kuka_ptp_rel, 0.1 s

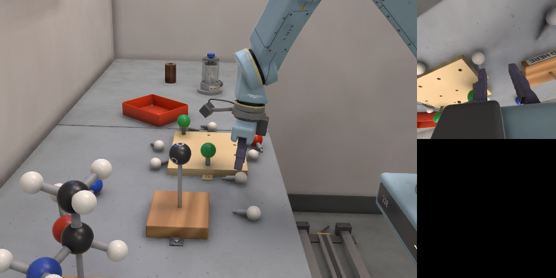R joints -18 40 -44 123 50 44 107, 485 -96 67, 10 8 -99, 17 98 10, 36. Torso joints 482. Base. Camera 554 819 475, 0 -93 -37, -100 -1 3

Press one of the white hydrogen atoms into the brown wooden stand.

PTP_REL {A1 -0.35, A2 0.83, A3 -1.27, A4 -0.44, A5 -0.89, A6 1.82, A7 3.51}
